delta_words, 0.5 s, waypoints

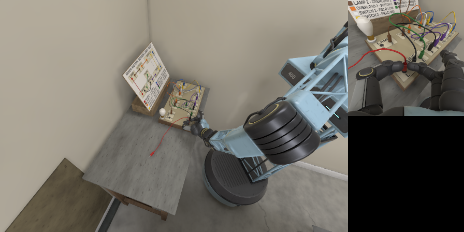R 154 847 624, -38 47 80, 89 -4 45, 7, tips 0 -18 158, 30 95 177, 0 12 161, -30 108 171. Base. Camera 1732, 5 79 61, 100 -6 0

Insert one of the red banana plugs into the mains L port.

R left 4 up 6 away 7 tipright 1 open 8t500497500i500522486m500506499r500514489 B500500500
